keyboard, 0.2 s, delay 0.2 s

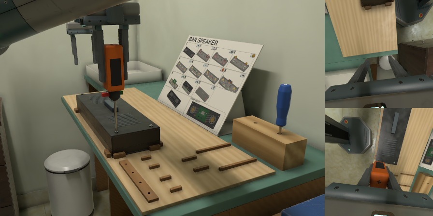R -118 150 717, 0 100 0, 89 0 46, 42. L -337 215 1333, 0 100 0, -90 0 -44, 70. Base. Camera 1167, 0 31 95, 100 1 0

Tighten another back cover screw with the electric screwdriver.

R> r4 x17
